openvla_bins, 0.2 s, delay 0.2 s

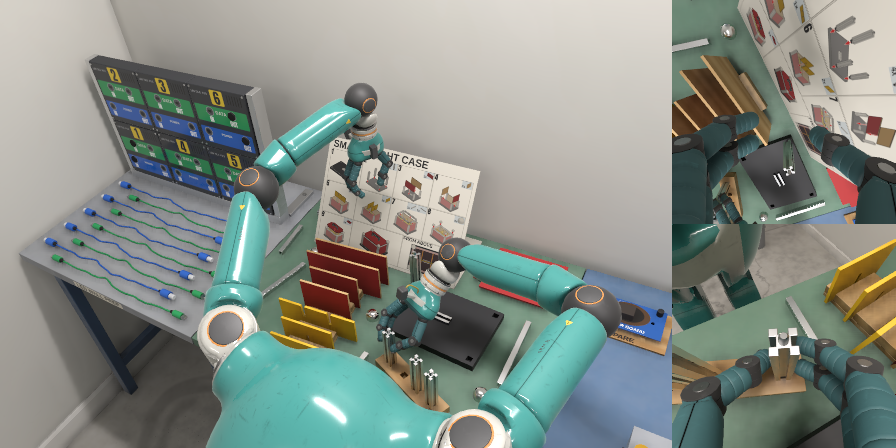R 118 251 1278, -55 80 24, -52 -55 66, 17, tips 0 -18 146, 12 16 147, -12 16 147. L 81 -94 1441, 12 75 65, 86 -40 31, 45, tips 0 32 145, 12 -30 146, -12 -30 146. Base. Camera 1124, -12 -75 -65

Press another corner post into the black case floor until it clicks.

127 124 125 128 128 128 1 128 135 122 128 121 124 128 121 124 128 128 128 128 128 128 91 128 128 128 128 128 128 128 128 128 128 128 128
